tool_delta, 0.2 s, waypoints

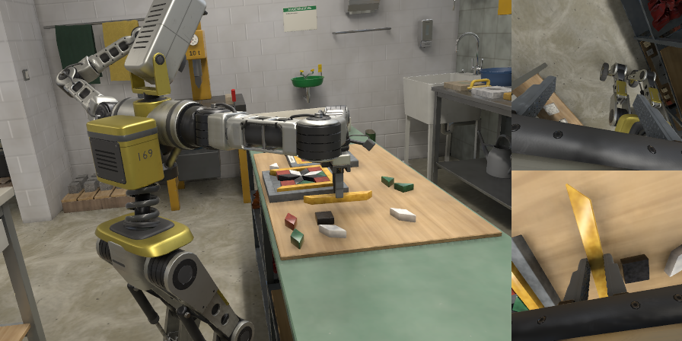R 193 437 1113, 0 100 0, 2 0 -100, 21. L -399 189 1569, 0 100 0, 77 0 -64, 110. Base. Camera 1368, -2 31 95, 100 8 0

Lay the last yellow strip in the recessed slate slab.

R493490488500500488491 L500500500 B500500500
